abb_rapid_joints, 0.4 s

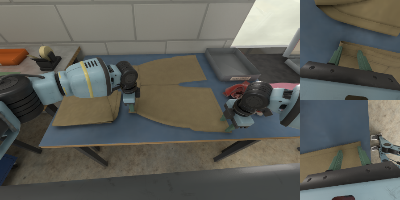R joints 95 72 -92 114 76 -74 -43, 412 -373 819, 0 0 -100, -100 3 0, 45. L joints 104 16 -97 77 83 -78 -29, 545 60 826, 0 0 -100, 100 -3 0, 45. Torso joints 428. Base. Head -4 52. Camera 178 -5 1330, 62 -4 -79, -7 -100 0
T_ROB_R: MoveAbsJ [95.5,71.7,-92.4,114.5,75.6,-74.2,-43.4], vmax, fine, tool0;
T_ROB_R: g_MoveTo 45.0;
T_ROB_L: MoveAbsJ [104.3,15.6,-97.2,76.9,82.6,-78.0,-29.0], vmax, fine, tool0;
T_ROB_L: g_MoveTo 45.0;
Set_torso [428.0];
Set_base [0.0,0.0,0.0];
Set_head [-3.9,51.9];

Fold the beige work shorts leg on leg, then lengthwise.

T_ROB_R: MoveAbsJ [94.9,71.5,-92.6,114.1,75.2,-73.5,-43.4], vmax, fine, tool0;
T_ROB_L: MoveAbsJ [103.7,15.4,-97.4,76.5,82.1,-77.5,-29.2], vmax, fine, tool0;
Set_head [-3.9,51.7];
